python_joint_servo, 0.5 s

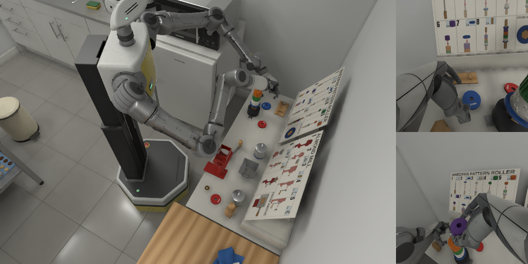R joints 49 22 -48 111 17 -78 105, 672 72 1099, 19 67 -72, 96 -27 0, 28, tips 13 16 134, 17 73 135, 7 48 68, -11 47 60. L joints 69 47 -96 72 106 -11 26, 772 197 859, -9 -49 -86, -98 17 1, 37, tips 13 -14 127, 16 -87 129, 7 -47 80, -11 -43 71. Torso joints 798. Base. Camera 406 -941 2064, -3 58 -81, 100 5 -1
right.servo_j([0.857, 0.376, -0.836, 1.942, 0.291, -1.362, 1.826])
right.gripper.move(0.028)
right.move_thumb(0.013, 0.016, 0.134)
right.move_index(0.017, 0.073, 0.135)
right.move_middle(0.007, 0.048, 0.068)
right.move_ring(-0.011, 0.047, 0.060)
left.servo_j([1.202, 0.816, -1.678, 1.258, 1.856, -0.200, 0.456])
left.gripper.move(0.037)
left.move_thumb(0.013, -0.014, 0.127)
left.move_index(0.016, -0.087, 0.129)
left.move_middle(0.007, -0.047, 0.080)
left.move_ring(-0.011, -0.043, 0.071)
torso.move(0.798)
base.move(0.000, 0.000, 0.000)

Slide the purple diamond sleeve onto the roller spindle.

right.servo_j([0.878, 0.286, -0.871, 1.813, 0.237, -1.310, 1.834])
right.gripper.move(0.013)
right.move_thumb(0.013, 0.032, 0.132)
right.move_index(0.018, 0.058, 0.132)
right.move_middle(0.007, 0.048, 0.067)
left.servo_j([1.204, 0.816, -1.681, 1.259, 1.854, -0.199, 0.458])
left.move_index(0.016, -0.087, 0.128)
